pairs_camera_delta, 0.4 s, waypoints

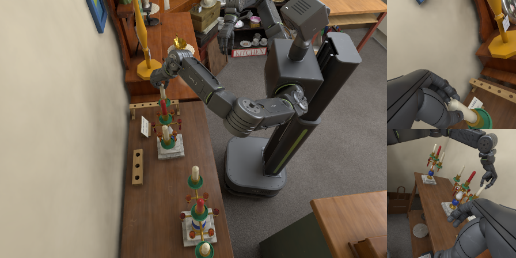R 168 -383 1033, 15 74 65, -61 59 -53, 50, tips 13 8 105, 20 71 106, 5 70 105, -9 34 55, -18 33 50. L -134 -180 897, 0 51 86, 96 25 -14, 13, tips 13 -25 105, 20 -51 105, 4 -51 105, -8 -36 47, -18 -35 42. Base. Camera 951, 0 -58 -81

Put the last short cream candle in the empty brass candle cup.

R: position x=+0 y=+0 z=+0 rotation rx=+0.0 ry=-0.1 rz=+0.0 grip=+1 thumb thumb_x=+0 thumb_y=-1 thumb_z=+0 index index_x=+0 index_y=-1 index_z=+0 middle middle_x=+0 middle_y=+0 middle_z=+0 little little_x=+0 little_y=+0 little_z=-1 | L: position x=-1 y=-5 z=-9 grip=+6 thumb thumb_x=+0 thumb_y=+4 thumb_z=+0 index index_x=+0 index_y=-4 index_z=+0 middle middle_x=+0 middle_y=-3 middle_z=+0 ring ring_x=+0 ring_y=+0 ring_z=+0 little little_x=+1 little_y=+1 little_z=+1 | base forward=+0 left=+0 turn_left=+0.0
